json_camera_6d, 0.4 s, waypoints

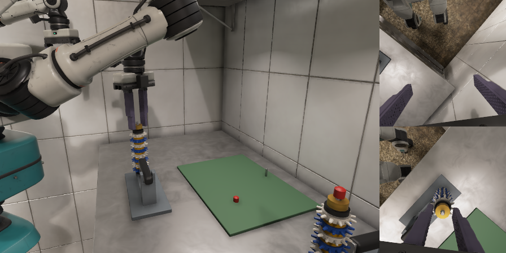R -169 -8 780, 1 96 29, 59 -24 77, 40. L -472 -196 920, 1 96 29, -92 -10 38, 128. Base. Camera 1272, -1 -96 -29
{"right": {"position": [-0.169, -0.008, 0.780], "rotation": [-0.806, -0.163, 0.570, 0.592, -0.235, 0.771], "gripper": 0.040}, "left": {"position": [-0.472, -0.196, 0.920], "rotation": [-0.393, 0.268, -0.880, -0.919, -0.104, 0.379], "gripper": 0.128}, "base": [0.000, 0.000, 0.000]}

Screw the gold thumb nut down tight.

{"right": {"position": [-0.169, -0.008, 0.780], "rotation": [-0.998, -0.007, 0.057, 0.056, -0.286, 0.957], "gripper": 0.040}, "left": {"position": [-0.472, -0.196, 0.920], "rotation": [-0.393, 0.268, -0.880, -0.919, -0.103, 0.379], "gripper": 0.128}, "base": [0.000, 0.000, 0.000]}
